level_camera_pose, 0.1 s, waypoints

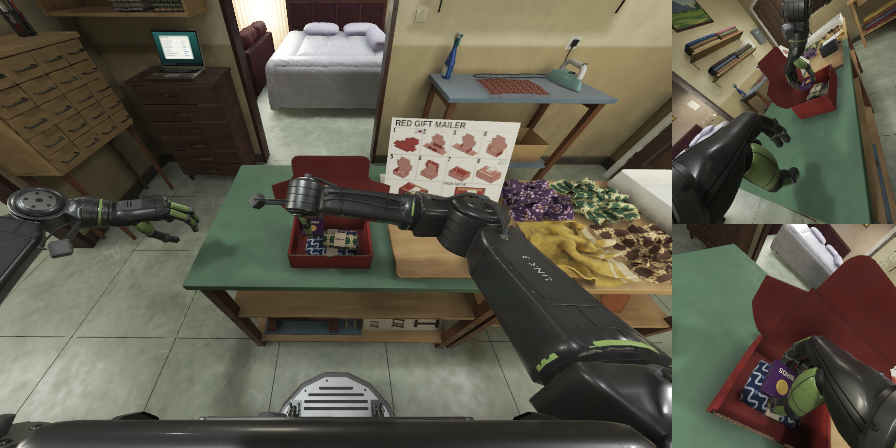R -70 480 415, 1 100 -1, 2 1 100, 51, tips 15 12 124, 21 77 125, 4 78 125, -13 78 121, -28 90 109. L -383 440 356, 28 95 17, -81 33 -48, 40, tips 15 -19 125, 24 -74 125, 6 -75 125, -10 -40 66, -21 -39 60. Base. Head 0 49. Camera 1401, 0 75 66, 100 0 0
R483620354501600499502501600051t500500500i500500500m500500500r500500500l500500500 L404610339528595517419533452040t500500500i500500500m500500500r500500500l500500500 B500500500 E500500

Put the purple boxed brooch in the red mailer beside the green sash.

R480625356501600499502501600036t500512498i500495499m500497499r500499500 L404610339528595516418532453040l500499500 B500499500 E497500
